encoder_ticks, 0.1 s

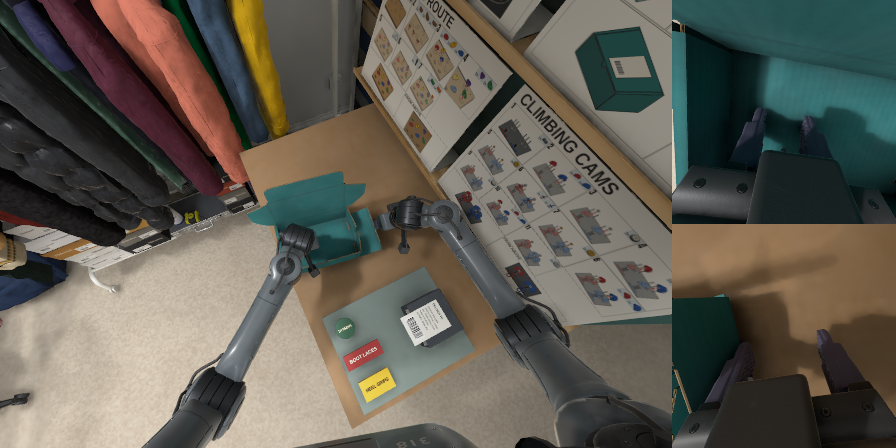R joints 14 24 -22 84 -51 -61 66, 514 -226 37, 30 3 -95, 13 -99 1, 71. L joints 10 2 -34 81 7 -79 34, 476 58 17, 21 3 -98, 12 -99 0, 40. Torso joints 768. Base. Head -9 69. Camera 215 -9 855, 36 -5 -93, -15 -99 0
2213,2320,1793,3008,1464,1356,2802,71,2158,2066,1664,2972,2127,1148,2432,40,768,0,0,2048,1950,2831

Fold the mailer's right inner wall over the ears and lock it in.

2211,2318,1795,3012,1462,1354,2807,72,2154,2067,1662,2961,2126,1162,2433,40,767,0,0,2048,1950,2830
